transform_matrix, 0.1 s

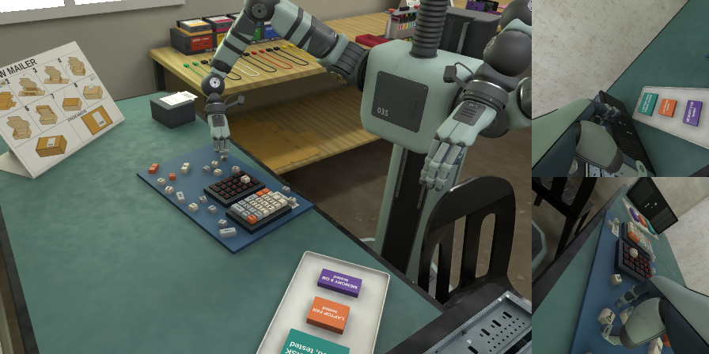R 399 -384 36, -1 -1 -100, 49 87 -1, 17, tips 12 19 104, 12 60 105, 5 37 62, -8 34 55. L 439 280 309, 0 0 -100, -100 0 0, 81, tips 13 10 103, 18 -89 104, 3 -89 105, -11 -90 102. Base. Camera 1069 533 686, -57 -62 -55, -74 67 2
right matrix: -0.872 0.489 -0.007 0.399 0.489 0.872 -0.009 -0.384 0.002 -0.012 -1.000 0.036; gripper: 0.017; thumb: 0.012 0.019 0.104; index: 0.012 0.060 0.105; middle: 0.005 0.037 0.062; ring: -0.008 0.034 0.055
left matrix: 0.000 -1.000 -0.002 0.439 -1.000 0.000 0.001 0.280 -0.001 0.002 -1.000 0.309; gripper: 0.081; thumb: 0.013 0.010 0.103; index: 0.018 -0.089 0.104; middle: 0.003 -0.089 0.105; ring: -0.011 -0.090 0.102
base: 0.000 0.000 0.000

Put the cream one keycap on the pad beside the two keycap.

right matrix: -0.872 0.489 -0.008 0.399 0.489 0.872 -0.010 -0.383 0.002 -0.013 -1.000 0.034; gripper: 0.015; thumb: 0.012 0.021 0.104; index: 0.012 0.056 0.105; ring: -0.008 0.034 0.056
left matrix: 0.000 -1.000 -0.002 0.439 -1.000 0.000 0.002 0.280 -0.002 0.002 -1.000 0.309
